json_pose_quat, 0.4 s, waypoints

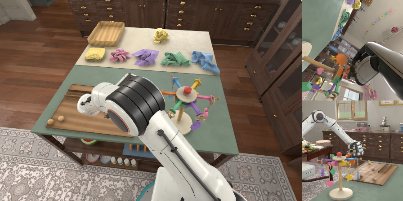R 479 290 1042, 9 -100 -2, 99 9 7, 0, tips 24 52 154, 26 80 156, 9 64 89, -14 61 79, -31 59 72. Base. Camera 14 178 1587, 60 15 -79, 25 -97 0
{"arm": {"position": [0.479, 0.290, 1.042], "rotation": [0.533, 0.499, 0.512, -0.452], "gripper": 0.000, "thumb": [0.024, 0.052, 0.154], "index": [0.026, 0.080, 0.156], "middle": [0.009, 0.064, 0.089], "ring": [-0.014, 0.061, 0.079], "little": [-0.031, 0.059, 0.072]}, "base": [0.000, 0.000, 0.000]}

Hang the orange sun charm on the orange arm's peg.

{"arm": {"position": [0.484, 0.259, 1.025], "rotation": [0.535, 0.519, 0.507, -0.433], "thumb": [0.026, 0.064, 0.148], "index": [0.029, 0.067, 0.148], "middle": [0.009, 0.063, 0.089], "little": [-0.030, 0.059, 0.072]}}
